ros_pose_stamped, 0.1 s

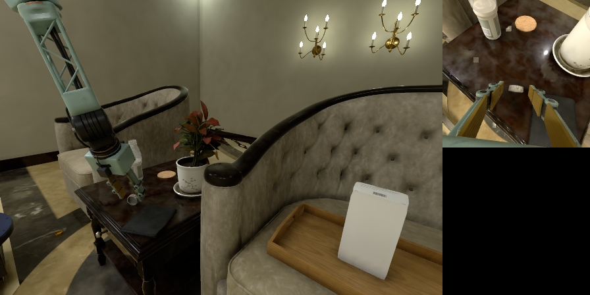R 806 -366 522, 23 35 -91, 82 -57 -2, 75. Base. Camera 818 -1181 940, 41 87 -28, 90 -43 2
pose: {position: {x: 0.8059, y: -0.3659, z: 0.5222}, orientation: {x: -0.867, y: -0.449, z: -0.187, w: 0.107}}
gripper: {position: 0.0747}
base: {forward: 0.0000, left: 0.0000, turn_left: 0.000}

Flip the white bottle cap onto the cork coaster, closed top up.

pose: {position: {x: 0.8090, y: -0.3627, z: 0.5232}, orientation: {x: -0.880, y: -0.458, z: -0.102, w: 0.070}}
